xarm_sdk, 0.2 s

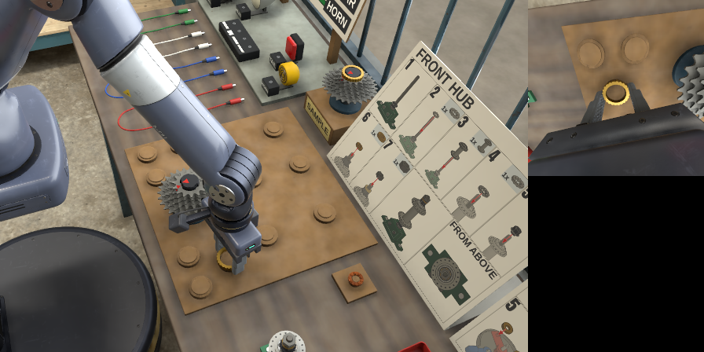R 397 -324 21, 0 0 -100, -20 98 0, 44. Base. Camera 213 -766 828, 30 56 -77, 92 -40 7
arm.set_servo_cartesian([396.5, -323.9, 21.1, 179.8, 0.0, -168.3])
arm.set_gripper_position(342)
base.move(0.0, 0.0, 0.0)

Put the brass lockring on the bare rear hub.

arm.set_servo_cartesian([396.1, -324.5, 32.5, 179.8, 0.1, -168.3])
arm.set_gripper_position(247)
